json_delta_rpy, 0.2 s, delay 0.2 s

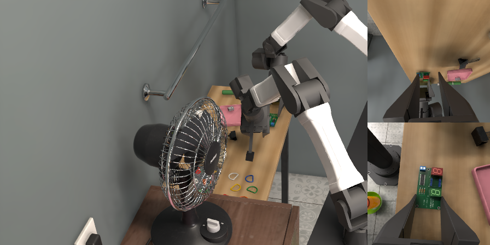R 466 -262 757, -7 50 -86, 99 11 -2, 44. L 449 -80 797, 17 -65 -74, 96 29 -3, 34. Camera -101 1293 1906, 41 -71 -57, -89 -44 -10

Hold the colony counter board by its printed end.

{"right": {"position": {"x": -2.7, "y": 23.8, "z": -1.0}, "rotation": {"roll": -0.1, "pitch": 0.1, "yaw": 2.6}, "grip": 0.45}, "left": {"position": {"x": 0.0, "y": 0.1, "z": 0.0}}}
